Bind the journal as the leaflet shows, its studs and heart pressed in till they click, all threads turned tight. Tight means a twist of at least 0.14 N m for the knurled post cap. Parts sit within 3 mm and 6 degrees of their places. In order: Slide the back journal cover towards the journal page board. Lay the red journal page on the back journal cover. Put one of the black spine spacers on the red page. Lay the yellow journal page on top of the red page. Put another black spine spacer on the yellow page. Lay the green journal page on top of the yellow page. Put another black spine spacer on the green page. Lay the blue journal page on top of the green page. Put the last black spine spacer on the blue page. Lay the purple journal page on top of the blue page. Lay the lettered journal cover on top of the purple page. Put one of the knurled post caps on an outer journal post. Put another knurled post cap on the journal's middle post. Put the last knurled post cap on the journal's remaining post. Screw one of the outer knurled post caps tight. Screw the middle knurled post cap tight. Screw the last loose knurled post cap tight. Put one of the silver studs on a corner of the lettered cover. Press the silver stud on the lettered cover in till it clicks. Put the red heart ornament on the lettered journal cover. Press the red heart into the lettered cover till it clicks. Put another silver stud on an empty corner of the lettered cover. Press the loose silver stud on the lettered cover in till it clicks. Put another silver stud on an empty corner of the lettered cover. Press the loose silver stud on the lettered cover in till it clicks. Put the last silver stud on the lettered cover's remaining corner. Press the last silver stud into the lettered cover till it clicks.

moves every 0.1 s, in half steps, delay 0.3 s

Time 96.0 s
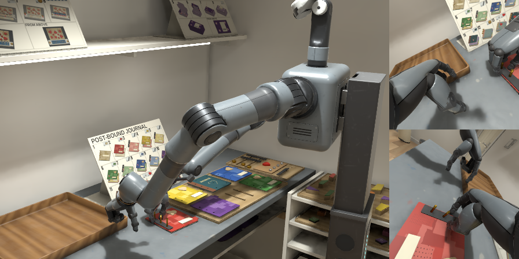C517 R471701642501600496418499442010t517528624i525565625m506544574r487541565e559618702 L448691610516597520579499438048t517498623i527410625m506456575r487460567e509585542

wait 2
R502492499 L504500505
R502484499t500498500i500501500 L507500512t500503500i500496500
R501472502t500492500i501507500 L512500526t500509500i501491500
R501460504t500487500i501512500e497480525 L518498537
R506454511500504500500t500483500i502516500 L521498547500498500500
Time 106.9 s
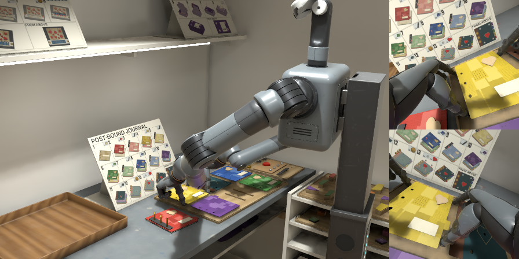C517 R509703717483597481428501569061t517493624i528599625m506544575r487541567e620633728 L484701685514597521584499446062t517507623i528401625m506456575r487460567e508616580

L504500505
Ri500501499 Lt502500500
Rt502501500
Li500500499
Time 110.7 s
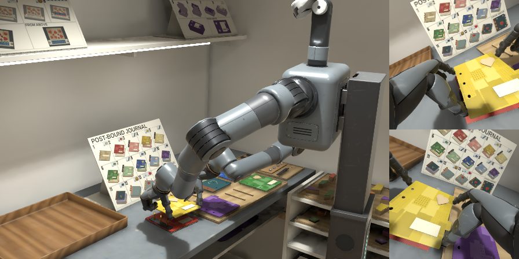C517 R501694664483597484435501576062t515493624i528599625m506544573r487541565e601644703 L474692636517596520579499438062t517507624i528400625m506456575r487460567e512595541

R498508494 L504510502
R498508497 L505510504t501500500
R498506497 L505508504
L504504505t501499500
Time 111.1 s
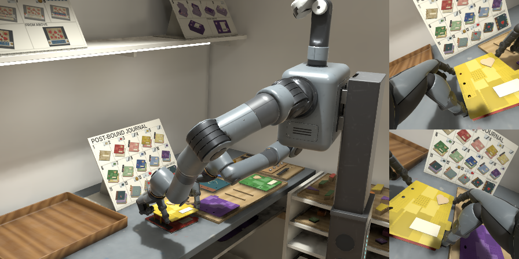C517 R499695661484598486436501577062t515493624i528599625m506544573r487541565e598644699 L471694633519596522578499437062t517507623i528401625m506456575r487460567e513596541

hold
L504500505502502499500t502498500
Lt502497501
Lt502496501i500501500
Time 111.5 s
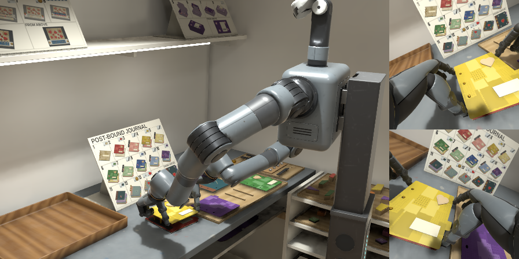C517 R499697661484598486436501577062t515493623i528599625m506544573r487541565e598644699 L471696633519596522578499437062t517507623i528401625m506456575r487460567e513597542

hold
hold
R498502497 L506502505
R499508498 L506506505
R499514496 L505512504
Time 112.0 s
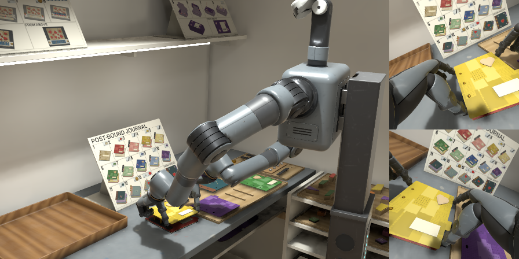C517 R499697661484598486436501577062t515493623i528599625m506544573r487541565e598644699 L471696633519596522578499437059t517504624i528401625m506456575r487460567e513597542

R499518496498500501500 L504518505500500500500
R498522497e497500502 L504522505
R498522497 L505522504
R498514497 L504516505
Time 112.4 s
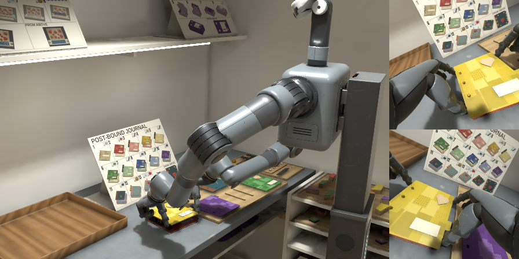C517 R499699661484598486436501577062t515493623i528599625m506544573r487541565e598645699 L472697633519596522578499437059t517504624i528400625m506456575r487460567e513598542

R499508498t502500500i500499500 L504510505500502500500t502500500i500500501
R503504500 L501504502i500499501
R505504504498500501500t502499500i500501500m500500501r500500501 L498500497
R506502505i500502500m500500502r500500502 L495498494t502500500
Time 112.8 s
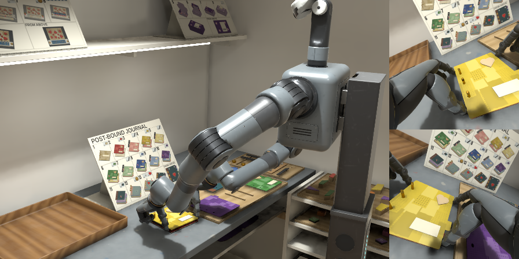C517 R499703661484598486436501577062t515493623i528599625m506544573r487541565e598645699 L471702633519596522578499437059t517504624i528400625m506456575r487460567e514602543

R509500508i500502500 L492496493
R509492508 L494492492t499503500i500499500
R505486506t499499500 L495486494t498505500
R502490503 L498488497
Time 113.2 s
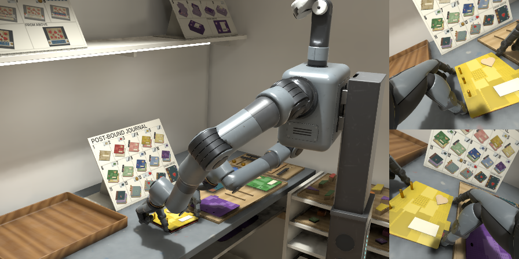C517 R500703662484597485436501577063t517492623i528601625m506543574r487541566e600645700 L471702633519596522577499437059t519504624i528400625m506456575r487460567e514602543

hold
hold
R500498500t500501500
hold
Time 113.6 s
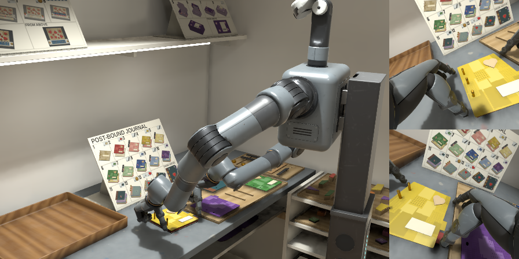C517 R501701663484597485436501577065t517491623i529601625m506544575r487541567e600645701 L470700631519596522577499437064t517508623i529399625m506456575r487460567e513600542

R500492500 L500494500
R501484502t500502501i500498500 L500486500
R502470503t500508501i499493500 L500476500
R503460508500502500500t500511501i499489500 L500466500
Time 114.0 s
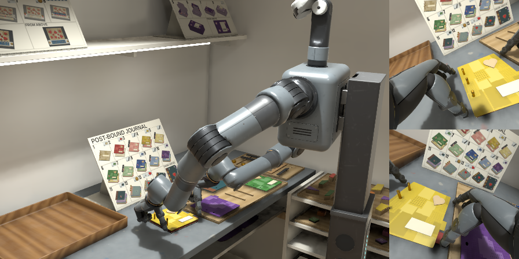C517 R501701663484598485436501577064t517491623i529601625m506544575r487541567e600645701 L470700631519596522577499437064t517508623i529399625m506456575r487460567e513600542

R511456522499506498500t500509500i499490499e508496517 L501460502
R522460539500510497500i499490500 L501462502
R533472560500518497500i499489500 L500472500
R540486575500522497500t500502498i499488500 L501482502
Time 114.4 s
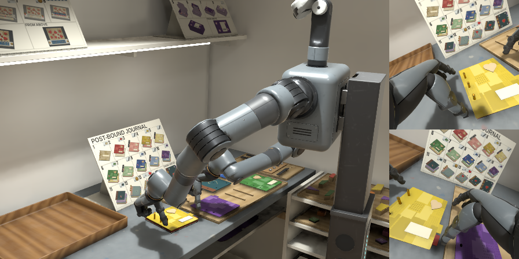C517 R502693665484598485438501578049t517501625i527590625m506544575r487541567e602645703 L470693631519596522577499437064t517508623i529399625m506456575r487460567e512594541

R546492588502526496500t500508499i499489499e546496528
R548496594501528494500t500510500i499488500e547494529
R548498594501528494500t500511500i499488500e547494525
R548498594501528494500t500510500i499490500e547492522 L500500500
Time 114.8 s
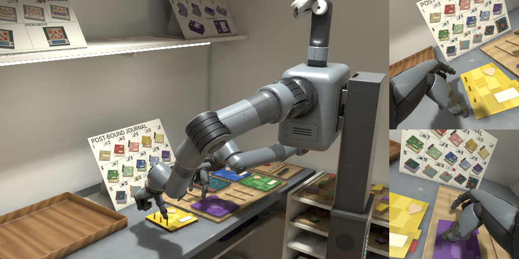C517 R511689681484598488450502587037t517506624i526576625m506544575r487541567e611644708 L470689632519596522577499437064t517508623i529399625m506456575r487460567e512590540

R550498593502526496500t500509500e546490521
R551498594504526495500t500510500e543488520
R550498595502528493500t500511500e539488518
R548498594501528494500t500500499i500498500e538486517
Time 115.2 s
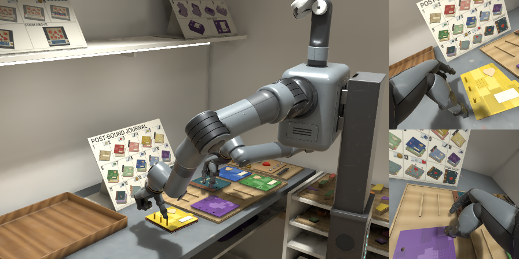C517 R521688701485598491469504595018t517518624i525564625m506544575r487541567e621642714 L470689632519596521577499437064t517508623i529399625m506456575r487460567e512590540

R548498594502528496500t500498500m500500499r500500499e536486515
R548498594502528496500t500504500i500500501m500501500r500499500e534486515
R548498594501526494500t500503500i500500499m500500499r500500499e528486514
R548498594501526494500t500502500i500501500m500500501r500500501e525486513
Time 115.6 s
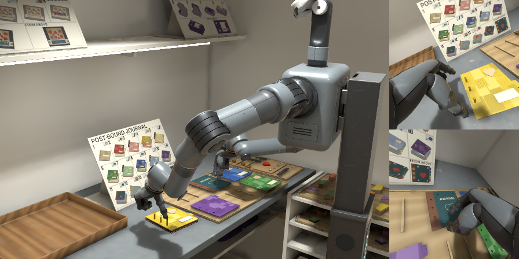C517 R532688722487599495490504599012t517524623i525562625m506544575r487541567e630639718 L470689632519596521577499437064t517508623i529399625m506456575r487460567e512590540

R548498594502528493500t500501500i500500499e522486513
R548496594504528495500t500503500i500501500e518486511
R548496594502528496500e517488512
R550498595501528494500e512488513
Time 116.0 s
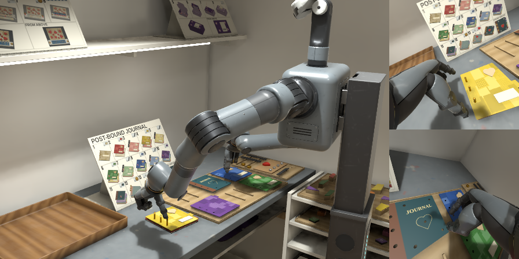C517 R543687743490600498510503599010t517527624i525562625m506544575r487540567e636636721 L470689632519596521577499437064t517508623i529399625m506456575r487460567e512590540

R550498595501526494500r500500499e508488514
R548498594502526496500e504488515
R548498594502528496500e499490516
R548496594502528496500e493490518
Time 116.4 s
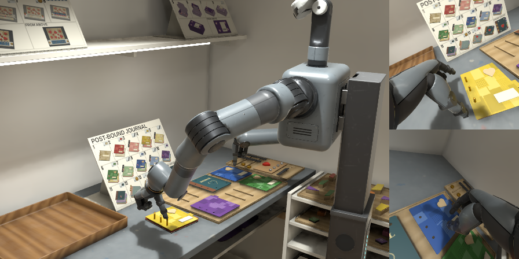C517 R552687761493600500528502596007t517530624i525563624m506544575r487540567e638634723 L470689632519596521577499437064t517508623i529399625m506456575r487460567e512590540

R550496595502528493500e489488518
R548496594502526493500e483488520
R550496595502528496500e480486523
R548498594502528496500e477486525
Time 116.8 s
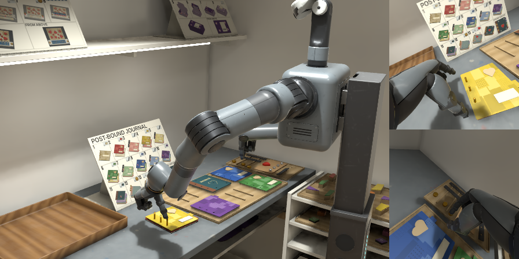C517 R563686781496600502547500588007t517530624i525563624m506544575r487540566e638632726 L470689632519596521577499437064t517508623i529399625m506456575r487460567e512590540

R544500585502524496500
R537506572502520496500
R527508555500516497500
R517510535502510499500
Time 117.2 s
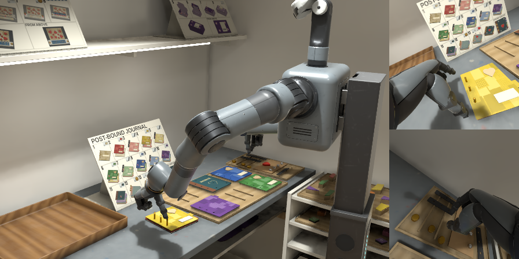C517 R575686803501600503566497575007t517530624i525563624m506544575r487540566e633628732 L470689632519596521577499437064t517508623i529399625m506456575r487460567e512590540

R509510518502504499500
R504510505
hold
hold
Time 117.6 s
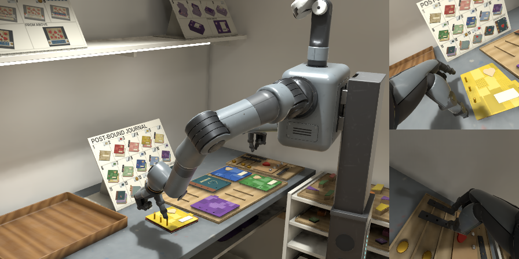C517 R579688812503600503572496570007t517530624i525563624m506544575r487540566e628627734 L470689632519596521577499437064t517508623i529399625m506456575r487460567e512590540

hold
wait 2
R500506500
R500514500
R500526500500502500500
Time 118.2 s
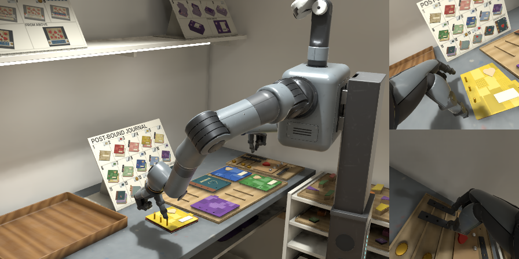C517 R579689812503600503572496570007t517530624i525563624m506544575r487540566e628627734 L470689632519596521577499437064t517508623i529399625m506456575r487460567e512590540

R499536498
R499536498
R500530500
R502524499
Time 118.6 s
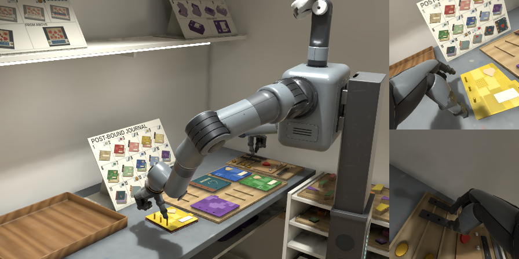C517 R580693812503600503572496569007t517530624i525563624m506544575r487540566e627628734 L470689632519596521577499437064t517508623i529399625m506456575r487460567e512590540

R502520499
R500512500
R498506501
R500506500
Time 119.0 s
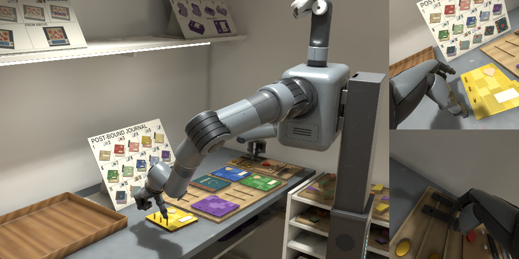C517 R580700812503600503572496569007t517530624i525563624m506544575r487540566e624630732 L470689632519596521577499437064t517508623i529399625m506456575r487460567e512590540

hold
Rt500502500i500499500
Rt500504500i499497500
hold
Rt501504500i500496500
Rt501505500i500496500
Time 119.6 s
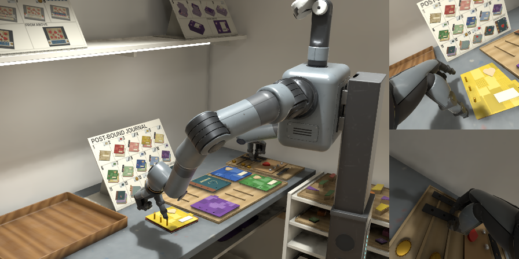C517 R579700812503600503572496569006t516531623i525563624m506544575r487540566e623630732 L470689631519596522577499437064t517508623i529399625m506456575r487460567e512590540

Rt501505500i500496500
Rt501501500i500495500
Ri500495500
Ri500494500
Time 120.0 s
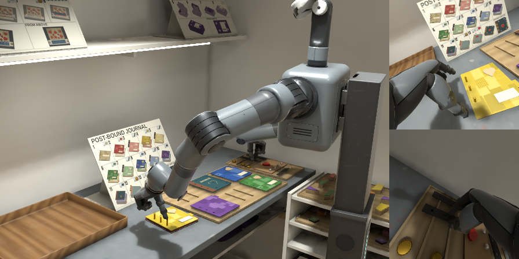C517 R579700812503600503572496569002t516532624i525559625m506544575r487540566e623630732 L470689631519596522577499437064t517508623i529399625m506456575r487460567e512590540

Rt500503499
Rt501509498i500494498m500500499
Rt501515496i499489495m500500497r500500497
Rt502516495i499487493
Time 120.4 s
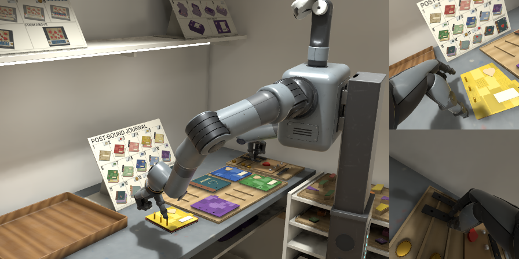C517 R579700812503600503572496569001t516532624i524555626m506544575r487540566e623630732 L470689631519596522577499437064t517508623i529399625m506456575r487460567e512590540

Ri499487494m500500497r500500497
Ri499486494m500500497r500500497
Rm500500497r500500497
Rm500500497r500500497
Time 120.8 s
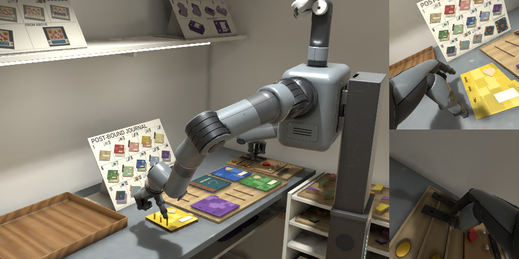C517 R579700812503600503572496569000t517537623i524554625m506544573r487540564e623630732 L470689631519596522577499437064t517508623i529399625m506456575r487460567e512590540

hold
Rm500500497r500501497
hold
hold
